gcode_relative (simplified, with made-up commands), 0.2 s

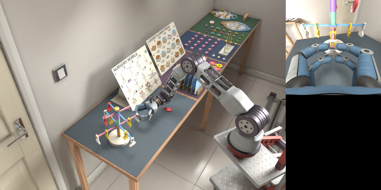R 670 -493 883, 96 21 -21, 22 -98 1, 15, tips 19 -17 131, 18 14 131, -18 10 129, -18 -10 129. Base. Camera 1164 559 2047, -34 -68 -64, -89 45 0

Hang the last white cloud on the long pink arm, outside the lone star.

G91 G1 X0.0 Y0.6 Z-2.3 A0.0 B0.0 C0.0 S0.1
